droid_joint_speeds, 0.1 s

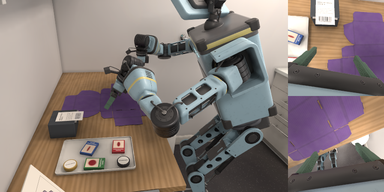R joints 83 40 -50 117 74 -115 64, 445 -207 928, 0 0 -100, 1 -100 0, 110. L joints 84 35 -55 113 43 -98 58, 563 167 933, 50 -1 -86, -1 -100 1, 110. Torso joints 411. Base. Camera 367 1041 1409, 4 -89 -45, -100 -6 4

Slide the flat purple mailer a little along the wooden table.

[0.01, -0.02, -0.01, 0.00, 0.00, -0.01, 0.02, 0.00, -0.01, 0.02, 0.01, 0.01, 0.01, 0.01, 0.00, 0.00, 0.000, 0.017, -0.055, -0.09]
